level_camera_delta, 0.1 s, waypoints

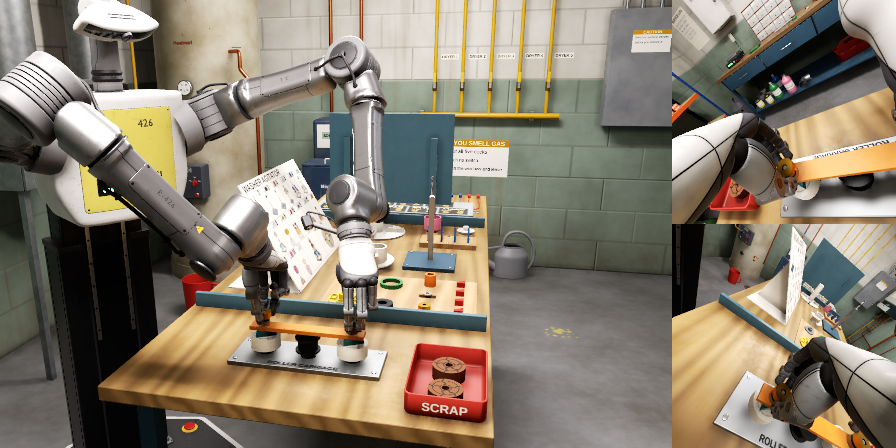R -142 452 1030, 0 100 0, 29 0 96, 23, tips 15 31 134, 26 70 135, 7 71 135, -11 44 71. L 24 453 993, 0 100 1, -14 -1 99, 24, tips 15 -31 134, 26 -71 135, 7 -71 135, -11 -44 71. Base. Camera 1324, 0 26 96, 100 1 0

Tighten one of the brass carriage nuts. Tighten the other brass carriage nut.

R500500500500496501483t501512496i499497498m500496498r500500497 L500499501500495500495t500497500i500502500m500505500r500500499 B500500500
